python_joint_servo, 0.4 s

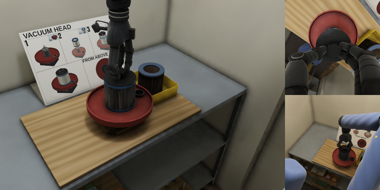R joints 134 10 -137 104 -44 34 -127, 742 -8 233, -1 0 -100, 60 -80 0, 32, tips 0 -27 176, 15 28 178, -15 28 178. Torso joints 617. Base. Camera 116 386 679, 63 -50 -59, -59 -80 5
arm.servo_j([2.340, 0.167, -2.392, 1.822, -0.762, 0.591, -2.211])
arm.gripper.move(0.032)
arm.move_thumb(0.000, -0.027, 0.176)
arm.move_index(0.015, 0.028, 0.178)
arm.move_middle(-0.015, 0.028, 0.178)
torso.move(0.617)
base.move(0.000, 0.000, 0.000)

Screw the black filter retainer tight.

arm.servo_j([2.234, 0.250, -2.219, 1.797, -0.985, 0.533, -1.481])
arm.gripper.move(0.017)
arm.move_thumb(0.000, 0.002, 0.163)
arm.move_index(0.015, 0.003, 0.169)
arm.move_middle(-0.015, 0.005, 0.170)
